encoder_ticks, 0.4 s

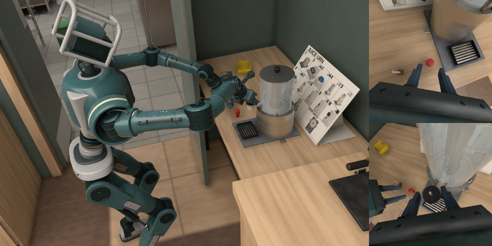R joints 102 37 -111 86 -98 40 29, 642 -144 187, 58 30 -76, 46 -89 0, 51. L joints 76 18 -88 71 69 -51 17, 626 8 81, 43 -36 -83, -64 -77 0, 40. Torso joints 348. Base. Camera 6 -1206 1080, 22 75 -63, 92 -37 -12
3207,2473,784,3028,930,2498,2380,51,2914,2258,1047,2855,2829,1473,2242,40,348,0,0,2048

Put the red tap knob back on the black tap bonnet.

3115,2489,914,2903,1241,2559,1805,51,2914,2258,1047,2856,2828,1473,2242,40,348,0,0,2048
